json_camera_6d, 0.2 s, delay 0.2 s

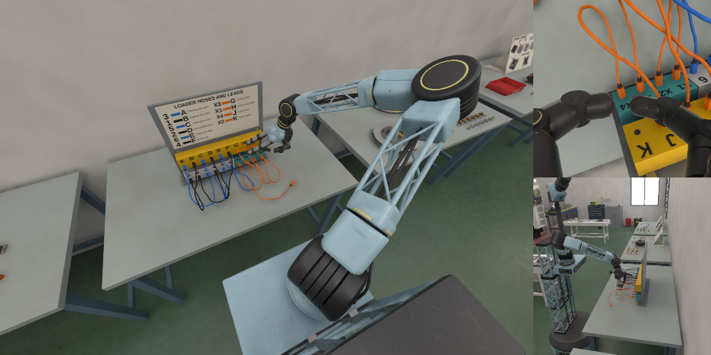R 27 -134 1027, -27 53 80, -95 -4 -29, 15, tips 0 -20 158, 30 122 160, 0 18 160, -30 123 159. Base. Camera 915, 0 -62 -78
{"arm": {"position": [0.027, -0.134, 1.027], "rotation": [0.125, 0.847, -0.517, -0.955, -0.039, -0.294], "gripper": 0.015, "thumb": [0.000, -0.020, 0.158], "index": [0.030, 0.122, 0.160], "middle": [0.000, 0.018, 0.160], "ring": [-0.030, 0.123, 0.159]}, "base": [0.000, 0.000, 0.000]}

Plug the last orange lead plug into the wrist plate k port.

{"arm": {"position": [0.103, -0.102, 1.025], "rotation": [-0.306, 0.760, -0.573, -0.941, -0.333, 0.060], "gripper": 0.014, "thumb": [0.000, -0.020, 0.158], "index": [0.030, 0.127, 0.156], "middle": [0.000, 0.018, 0.160], "ring": [-0.030, 0.124, 0.157]}, "base": [0.000, 0.000, 0.000]}
